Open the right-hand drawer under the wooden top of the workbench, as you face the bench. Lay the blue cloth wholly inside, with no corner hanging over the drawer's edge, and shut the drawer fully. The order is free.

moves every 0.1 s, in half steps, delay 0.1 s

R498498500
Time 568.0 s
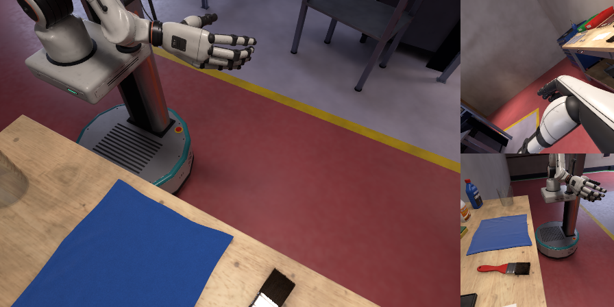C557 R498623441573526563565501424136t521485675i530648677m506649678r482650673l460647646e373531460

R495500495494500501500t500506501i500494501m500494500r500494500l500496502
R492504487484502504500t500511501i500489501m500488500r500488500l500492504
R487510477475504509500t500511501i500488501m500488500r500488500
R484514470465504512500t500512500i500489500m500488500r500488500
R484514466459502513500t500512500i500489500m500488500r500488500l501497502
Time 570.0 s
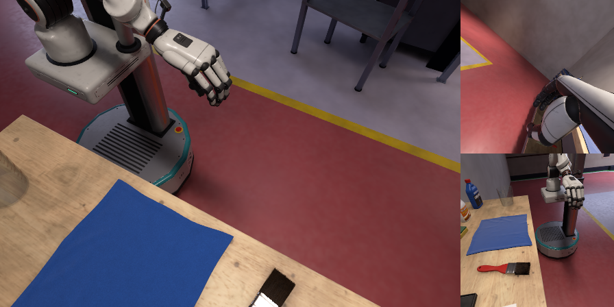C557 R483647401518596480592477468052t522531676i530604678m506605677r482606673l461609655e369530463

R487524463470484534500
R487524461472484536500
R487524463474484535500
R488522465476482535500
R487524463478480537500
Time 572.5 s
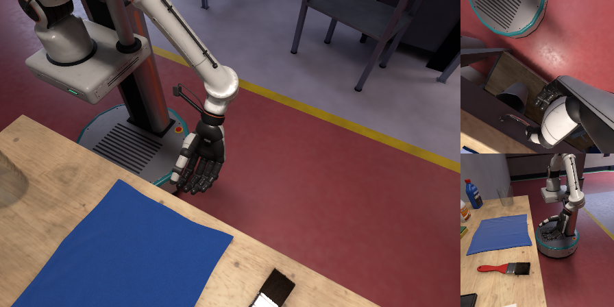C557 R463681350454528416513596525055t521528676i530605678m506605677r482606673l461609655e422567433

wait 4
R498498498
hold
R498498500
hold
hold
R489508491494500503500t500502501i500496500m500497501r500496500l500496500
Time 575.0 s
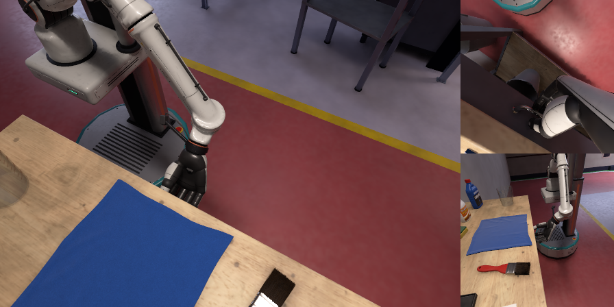C557 R449688331452509413504600508008t521549677i530578679m506579678r482582673l461586655e422576424

Rt500506499m500495499r500495500l500495500
Rt500506499i500497499r500495500l500495500
Rt500505500r500495500l500495500
Rt499500500i500498499r500496500l500495500
R498500502t501506497i500495498m500499499r500495500l501494500
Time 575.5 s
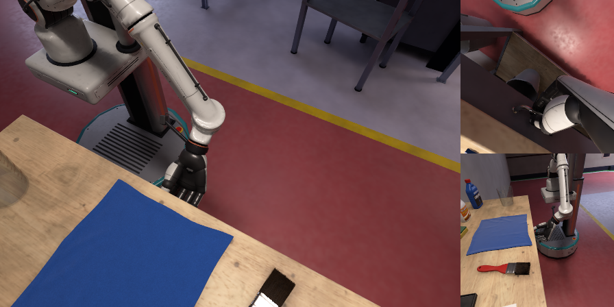C557 R449688331452509413504600508000t521556677i530574678m506573678r482575673l460578655e422576424

Rt502516493i499489496m500496498
Rt503527489i498485494m500494497
Rt503528489i498485494m500494497
R501500508l501498499
R506500515
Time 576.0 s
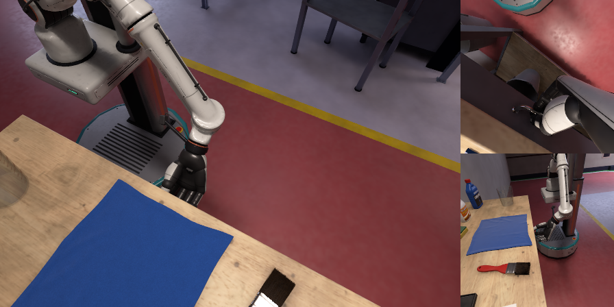C557 R449688331453509412504600508000t521558676i529571678m506569675r482571673l461574656e422576424

R514500529m501497499r501495498
R524500545
R537500568504500498500i499484494
R547500589505500495500
R555498600509500495500t504528489
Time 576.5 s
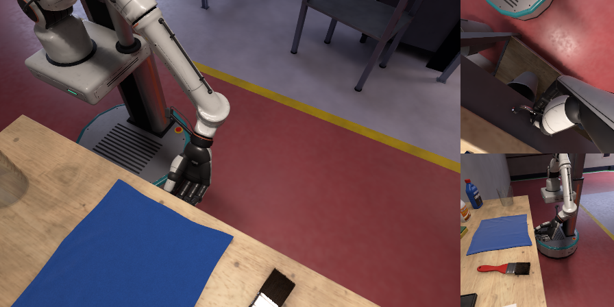C557 R454688339452511413505599510000t521557676i529571678m506569676r483570673l461573655e424575427

R552498596513500492500m500496498
R550498593517500490500
R550498593519500488500
R552498592519500488500t504529488
R552498594519500490500
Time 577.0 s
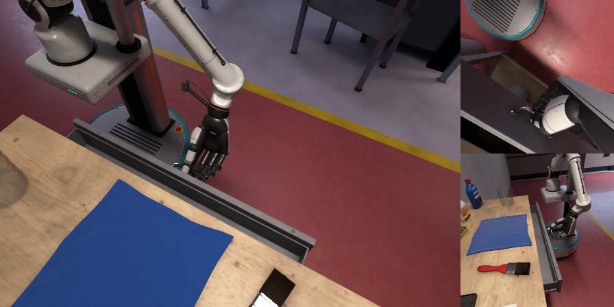C557 R467688364454527415513596524000t520557676i528571678m506568675r483570673l461573655e426570438

R552496592519502490500r500497498
R550498591519502490500
R547498587519500488500
R547496583519500488500
R539498574515500490500
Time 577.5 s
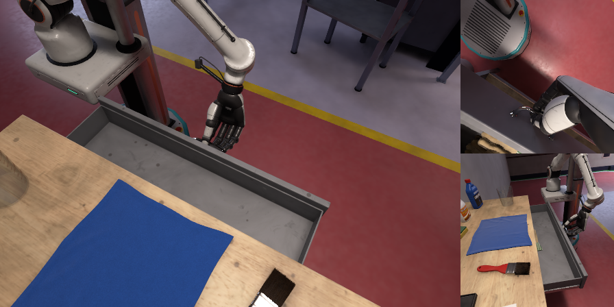C557 R480688388457545422521589540000t520558676i528571678m506568675r482570673l461573655e427566447

R534498562513500492500i500483493
R524498543509500495500
R516498528505500495500
R506498515504502498500
hold
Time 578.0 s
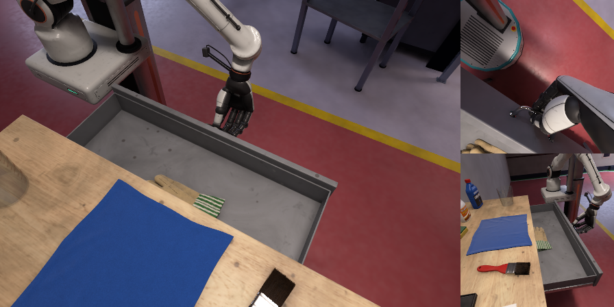C557 R488689401460554426525584548000t521558676i532571678m506568675r482569672l461573655e428565451

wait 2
Rt501514495i498492497m500498499r500499500
Rt500499500i500499500m500499500r500499500
Ri500501500m500501500r500501500l500501500
Rt500499500i500501500m500502500r500502499l500502500
Rt500499500i500503500m500503500r500503500l500503500
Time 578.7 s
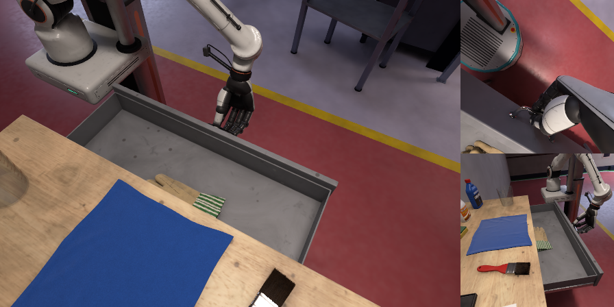C557 R488689401459555427526584548000t521555676i532573679m506569676r482570673l461573655e428565451

Rt500499499i499498498m500504500r500503500l500504500
Rt500492500i501513500m500512501r500513500l500510500
Rt501483500i501523499m500517502r501512499l500515500
Ri499523498m500515501r500516500l500511500
Rt500493500i498512499m500511501r500511501l500511500
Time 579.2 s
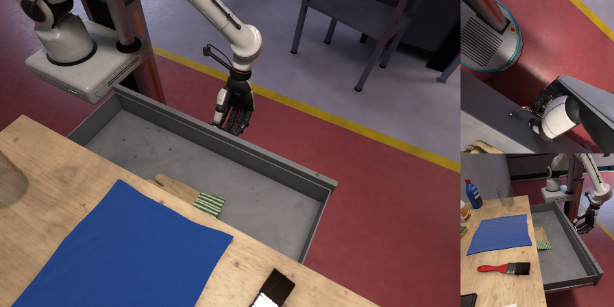C557 R488689401459554427526584548021t521544676i532588678m506584677r483583672l461587655e428565451

Ri498501500l500507500
Ri499497501
R500494502502500498500t500497501r500501500
R505486511507500495500
R511472521513500492500t500499501
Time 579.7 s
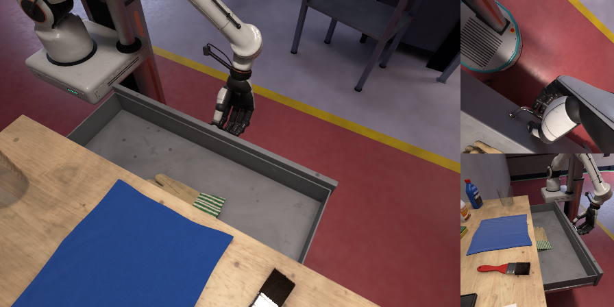C557 R488688402460556427527583549031t521540676i530592678m506592678r482593673l461595655e428565451

R518462528517500488500t500501500
R523454523514502486500t500502500
R529448508506506483500
R537440491496510480500
R539436475487514477500
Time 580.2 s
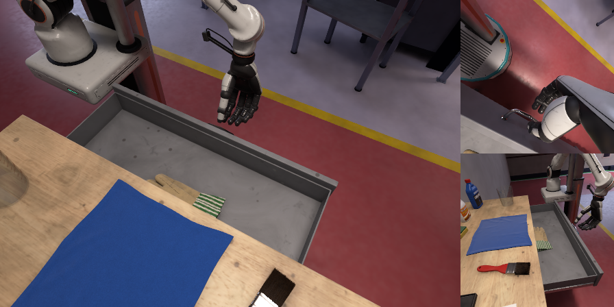C557 R495677407466567434538574555030t522541677i530592678m506592678r482593673l461595655e422558452

R542434467483516476500
R541432461481516474500
R537436457481516474500
R526440448481518476500
R514444436483520476500
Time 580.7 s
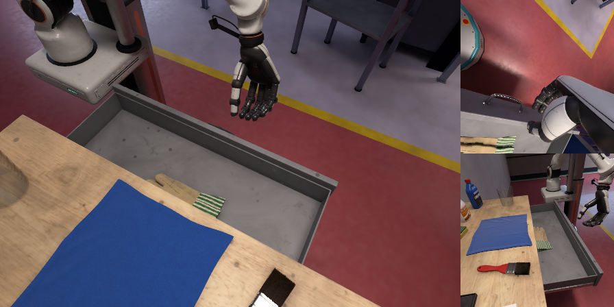C557 R507659397470563428562570536030t522541677i530592678m506592678r482593673l461595655e417553453

R501450427485522478500
R494452420485522478500
R492456416485522478500
R487458413485524476500
R481462414485524478500
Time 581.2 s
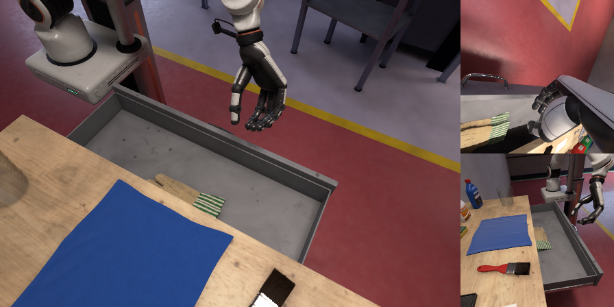C557 R508646376467560427581557511030t522541677i530592678m506592678r482593673l461595655e413550450

R471468409485524480500
R460482408487522479500
R454490409490522481500
R448494408490522481500
R446494406490522481500
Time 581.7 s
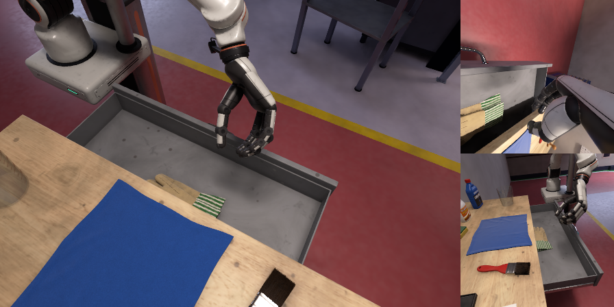C557 R499640351462560430591540486030t522541677i530592678m506592678r482593673l461595655e408549444

R444494406490522481500
R446494408490522481500
R444496408491522479500
R446496408491520479500
R446494408492518481500
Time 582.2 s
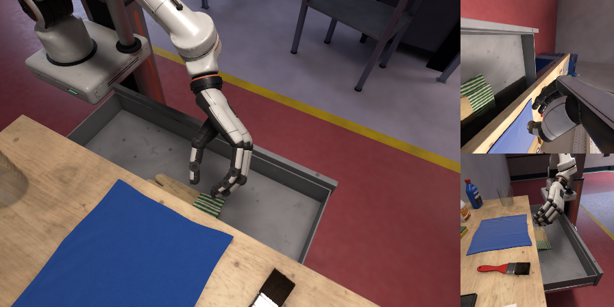C557 R483639323459563434590518461030t522541677i530592678m506592678r482593673l461595655e403549434

R441496411492518481500
R435502417492516481500
R427508431494516481500
R416514442498516482500
R409518453498514486500
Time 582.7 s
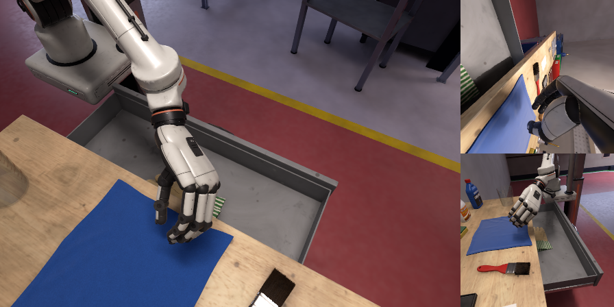C557 R468640304460568438585502448030t522541677i530592678m506592678r482593673l461595655e399550428

R406522459500514486500
R417520468502514488500
R435514476503512490500
R458510487501508494500
R481502496
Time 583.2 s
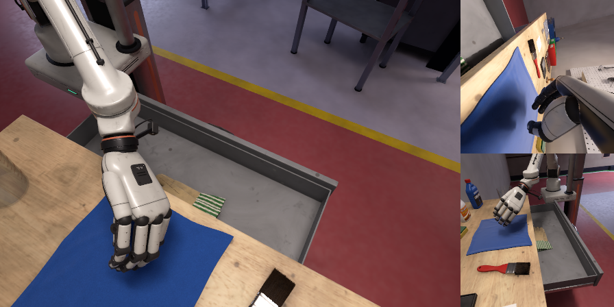C557 R447646294462574444578493437030t522541677i530592678m506592678r482593673l461595655e390549423

hold
hold
hold
hold
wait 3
R498508496t500495500i500505500m500505500r500505500l500506500
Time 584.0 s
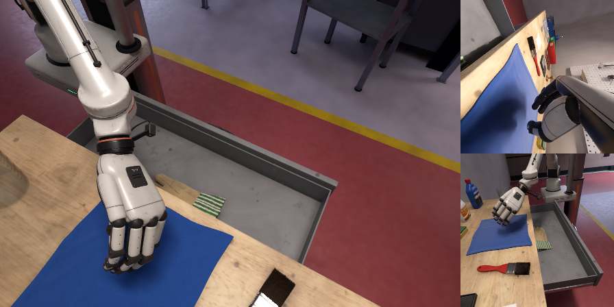C557 R446646294461573444577493437030t522541677i530592678m506592678r482593673l461595655e390549423

R493518489t500489500i500511500m500511500r500511500l500511500
R490528483t500484500i500516500m500516500r500513500l500515500
R490530481498498500500t500483500i500517500m500517501r500514500l500512500
R492530485t500482500i500517500m500517501r500516500l500515500
R495526491t500482500i500517500m500517500r500517500l500515501
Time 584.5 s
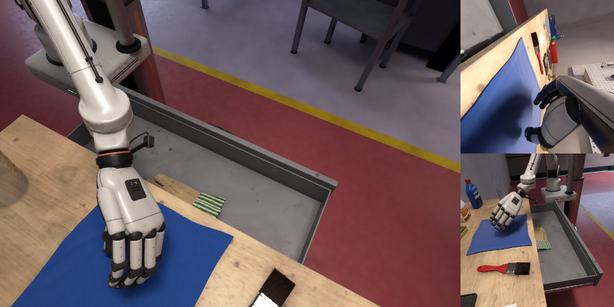C557 R444653290461573444578493437067t521522677i530611678m506611678r482609673l461612655e391552420

R498518496t500485500i500515500m500515500r500517500l500513500
R498512500
Rt501494500m500504500l500505498
R496502502
Rt503496500
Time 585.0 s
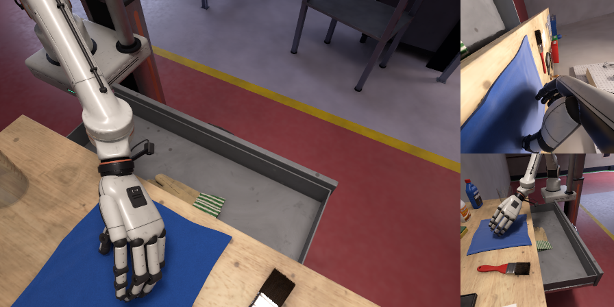C557 R444656289461573444578493438101t519506677i530628678m506629678r482629673l461629654e392554417

hold
Rt503500500i500499500m500497500r500498500l500492502
R498506502t502503500i500497500m500495500r500496500l500490502
R498508502r500496500l500491501
Rt503504500i500497500m500495500r500495500l500495500
R498506500i500497500m500495500r500495500l500496500
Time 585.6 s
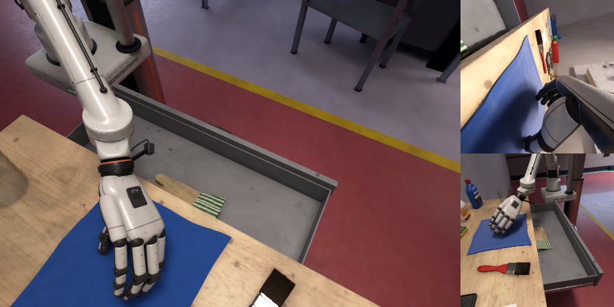C557 R444656289461573444578493438098t518506676i530627678m506624678r482625673l461621655e392554417

Rt504505500m500495499r500495500l500495500
Ri500496500m500495500r500495500l500495500
Rt504506501m500495500r500495500l500495500
Rt504506501i501496500m500495500r500495500l500495500
Ri501496500m500495500r500495500l500495500
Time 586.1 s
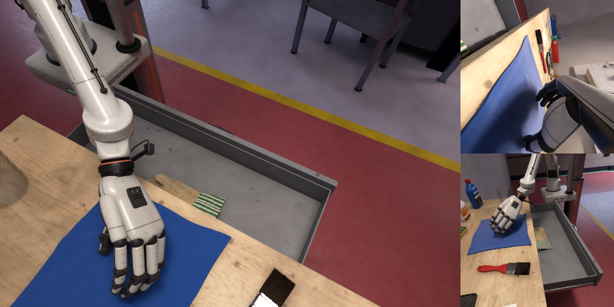C557 R444657289461573444578493438090t518509676i529624678m506617678r482618673l461614655e392554417

Rt504505500i501495500m500495500r500495500l500495500
Rm500495500r500495500l500495500
Rt504505500i500495500m500495500r500495500l500495500
Rt504506500i500495500m500495500r500495500l500495500
Rt504506500m500495500r500495500l500495500
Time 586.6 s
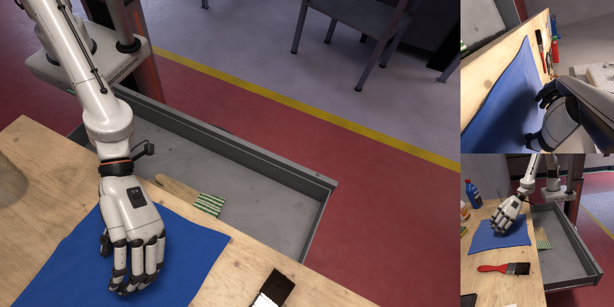C557 R444657288461573443578493438080t518513676i529621678m506609678r482610673l461606655e392554417

Rt504506500i501495500m500495500r500494500l500495500
Rt504507500i501495500m500495500r500494500l500495500
Ri501495500m500495500r500494500l500495500
Rt503507501i501495500m500495500r500494500l500495500
Rt503506501i501495500m500495500r500494500l500495500
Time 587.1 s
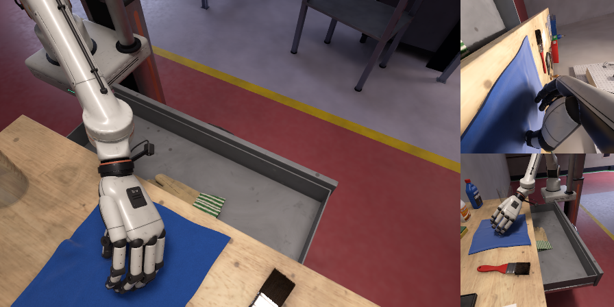C557 R444657288461573443578493438068t518520676i529616678m506601678r482601673l461598655e392554417

Rt503506500i500495500m500495500r500494500l500495500
Rt503507500i500495500m500495500r500494500l500495500
Rt503507500i500495500m500495500r500494500l500495500
Rt503507500i501495500m500495500r500494500l500495500
Rt503507500i501495500m500495500r500494500l500495500
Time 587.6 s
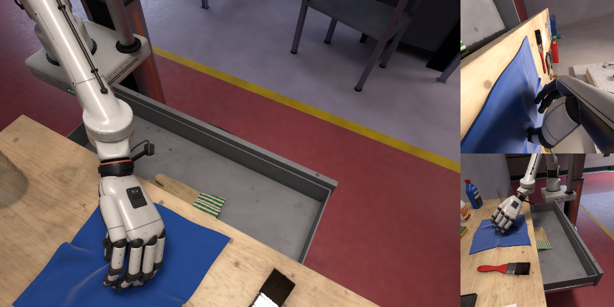C557 R444657288461573443578493438054t518527677i529612678m506593678r482591673l461590655e392554417

Rt503507500i501495500m500495500r500494500l500495500
Rt502506500i501495500m500495500r500494500l500495500
Rt502506500i501495500m500495500r500494500l500495500
Rt502507500i501495500m500495500r500494500l500495500
Rt502507500i500495500m500495500r500494500l500495500
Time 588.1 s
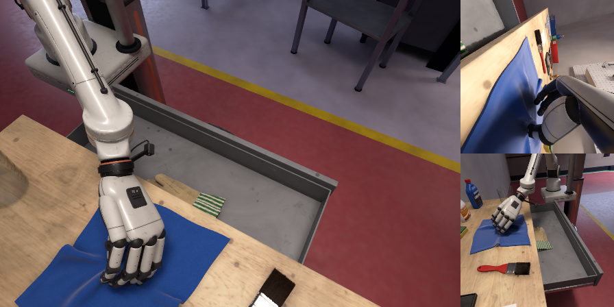C557 R444656288462573443578492438041t519535677i529609678m506585678r482582673l461581655e392554417

Rt502507500i500494500m500495500r500494500l500495500
Rt502507500m500495500r500494499l500495500
Rt502506500i501494500m500495500r500494499
Rt501506500i501494500m500495500
Rt501506500i501493500m500495500r500498500
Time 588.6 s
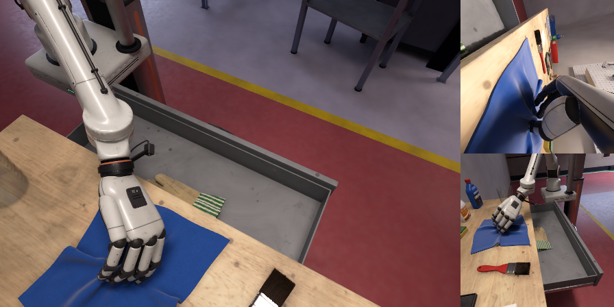C557 R444656288462573443578492438025t520544677i529605678m506577678r482572672l461574655e392554417

Rt501506500i501493500m500495500
Rt501507500i501498500m500496500
Rt501507499i501499499
Rt501507499
R497498504t501507499
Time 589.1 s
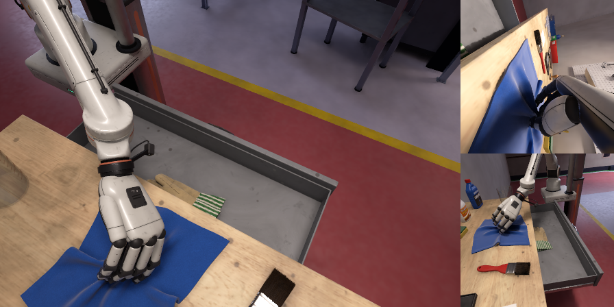C557 R444656288462573443578492438014t521551677i529602679m506571679r482570672l461573655e392554417

R497486504i501499500
R499470504t501508498i500496500m500496498r500510500l500510500
R499456506t502518493i500490498m500493496r500509500l500509500
R501450510502498502500t503529489i499485497m501490495
R503450512502498504500t503529488i499487497m501489495l500501500
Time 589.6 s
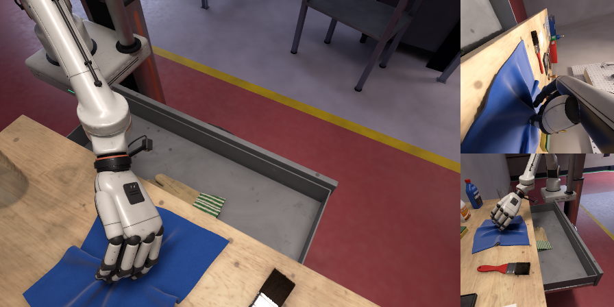C557 R444650289462573443578493438003t523559676i530595677m505572679r482578672l461582655e390551420

R506450513500498504500m501489494
R506448515500496504500r500499500l500499500
R506448515502496504500
R506448515502496504500
R506450515502496504500
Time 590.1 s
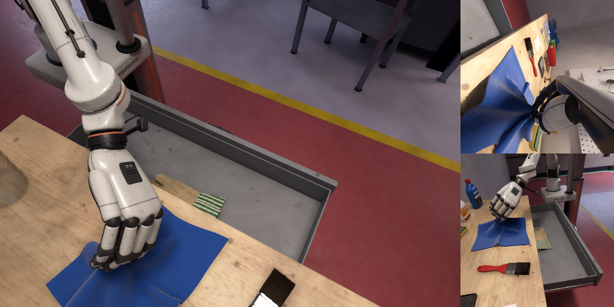C557 R446637292461572443580496440000t525566674i529590676m505573679r482578672l461581655e388547425

R506450515502496504500i500494498
R506458513502496504500
R503468512
R501482506
hold
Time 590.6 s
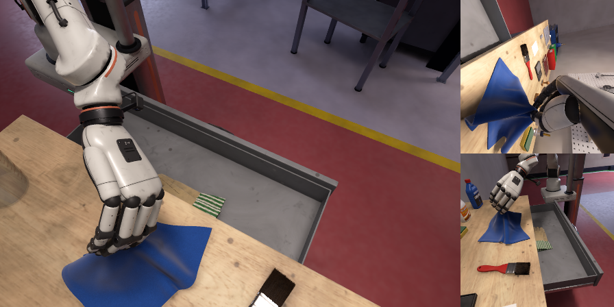C557 R447626295461572443582500443000t526566673i529591676m505572679r482578672l461581655e386544429

hold
hold
hold
hold
hold
